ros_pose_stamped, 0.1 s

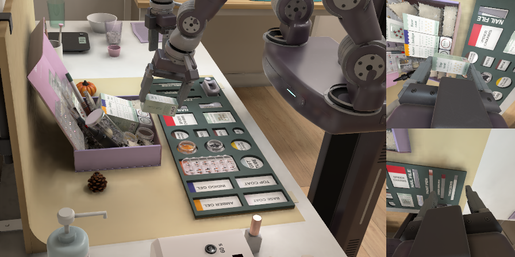R 416 -271 129, -1 0 -100, 30 -95 -1, 71. L 466 5 123, 23 -14 -96, -97 1 -23, 84. Base. Camera 694 1006 674, -26 -81 -52, -96 25 9
right_pose: {position: {x: 0.4163, y: -0.2711, z: 0.1287}, orientation: {x: -0.988, y: -0.152, z: 0.003, w: 0.003}}
right_gripper: {position: 0.0707}
left_pose: {position: {x: 0.4664, y: 0.0054, z: 0.1228}, orientation: {x: -0.692, y: 0.709, z: -0.132, w: 0.031}}
left_gripper: {position: 0.0845}
base: {forward: 0.0000, left: 0.0000, turn_left: 0.000}

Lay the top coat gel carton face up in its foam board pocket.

right_pose: {position: {x: 0.4165, y: -0.2713, z: 0.1286}, orientation: {x: -0.988, y: -0.152, z: 0.003, w: 0.002}}
left_pose: {position: {x: 0.4239, y: 0.0547, z: 0.1124}, orientation: {x: -0.697, y: 0.710, z: -0.105, w: 0.006}}
left_gripper: {position: 0.0821}
base: {forward: 0.0001, left: 0.0001, turn_left: 0.000}
